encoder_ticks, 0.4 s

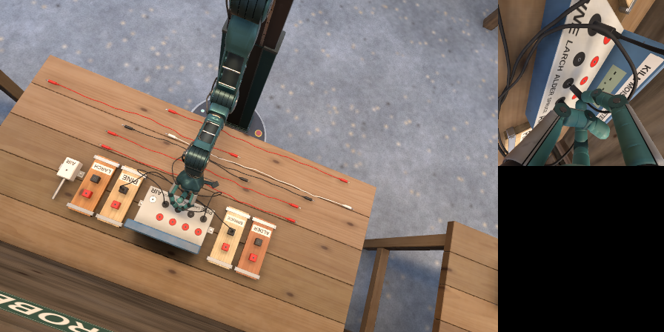R joints -1 19 92 -1 -102 8, 607 -8 95, 75 -10 -65, 65 -8 76, 16, tips 0 30 107, 8 5 150, -8 5 150. Torso joints 757. Base. Camera 728 119 1194, -31 5 -95, -34 93 16
2034,2260,3095,2031,893,2143,16,0,30,107,8,5,150,-8,5,150,757,0,0,2048

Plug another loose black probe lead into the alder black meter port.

2032,2260,3083,2027,903,2144,1,0,30,106,-3,0,144,2,0,144,757,0,0,2048
